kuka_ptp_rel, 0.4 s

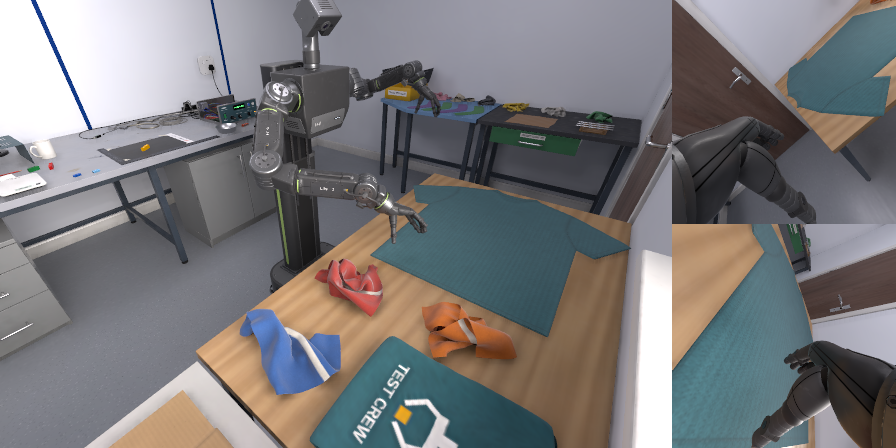R joints 49 47 -61 87 66 -37 -45, 617 -212 854, 48 -15 -86, 37 93 5, 81, tips 13 -10 103, 18 89 104, 3 90 105, -11 90 102, -24 88 86. L joints -59 56 80 129 83 -76 5, 312 469 1039, 0 0 -100, -100 0 0, 81, tips 13 10 103, 18 -89 104, 3 -90 105, -11 -90 102, -24 -88 86. Torso joints 725. Base. Camera 975 -952 1412, -55 63 -54, 77 64 -3

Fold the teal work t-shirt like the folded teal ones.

R: PTP_REL {A1 -0.76, A2 4.55, A3 4.86, A4 0.97, A5 9.69, A6 -11.36, A7 14.46}
L: PTP_REL {A1 0.00, A2 0.05, A3 0.03, A4 -0.01, A5 0.01, A6 -0.03, A7 0.03}
